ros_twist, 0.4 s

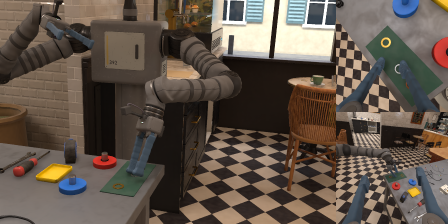R 422 -80 1252, 52 81 -29, 85 -44 29, 124. L 696 218 909, 46 -18 -87, -76 -58 -28, 39. Camera 1719 502 1399, -94 -18 -28, -19 98 3

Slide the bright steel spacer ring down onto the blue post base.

right_twist: {linear: {x: 0.000, y: 0.000, z: 0.000}, angular: {x: 0.00, y: 0.00, z: 0.00}}
right_gripper: {position: 0.124}
left_twist: {linear: {x: -0.030, y: -0.024, z: 0.003}, angular: {x: 0.01, y: 0.01, z: -0.20}}
left_gripper: {position: 0.040}
